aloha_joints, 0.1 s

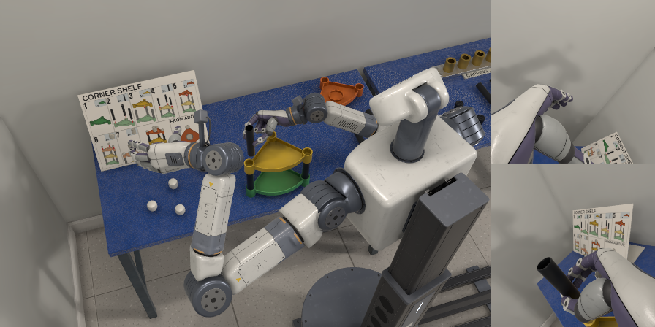R joints 35 9 -49 105 43 -50 66, 480 183 302, -24 86 -46, 96 28 2, 19, tips 15 29 124, 23 63 125, 5 63 125, -10 43 56, -22 42 51. L joints -18 76 75 134 54 -100 115, 394 500 617, 89 -9 -45, -11 -99 -3, 96, tips 15 12 123, 21 -106 124, 4 -106 125, -13 -107 122, -28 -104 102. Torso joints 727. Base. Camera -434 703 1632, 51 -28 -81, -52 -86 -3
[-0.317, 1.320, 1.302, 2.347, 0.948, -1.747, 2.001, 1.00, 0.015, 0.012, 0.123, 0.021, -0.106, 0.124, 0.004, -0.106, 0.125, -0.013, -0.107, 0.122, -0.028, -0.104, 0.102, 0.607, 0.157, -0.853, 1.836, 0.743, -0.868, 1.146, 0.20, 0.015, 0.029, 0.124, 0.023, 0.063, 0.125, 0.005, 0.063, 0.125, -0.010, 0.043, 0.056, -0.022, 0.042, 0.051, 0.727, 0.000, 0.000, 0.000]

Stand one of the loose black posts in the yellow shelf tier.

[-0.318, 1.320, 1.302, 2.347, 0.948, -1.746, 2.000, 1.00, 0.015, 0.012, 0.123, 0.021, -0.106, 0.124, 0.004, -0.106, 0.125, -0.013, -0.107, 0.122, -0.028, -0.104, 0.102, 0.584, 0.139, -0.857, 1.820, 0.719, -0.844, 1.165, 0.05, 0.017, 0.051, 0.118, 0.022, 0.051, 0.121, 0.005, 0.053, 0.121, -0.010, 0.044, 0.056, -0.021, 0.041, 0.052, 0.727, 0.000, 0.000, 0.000]
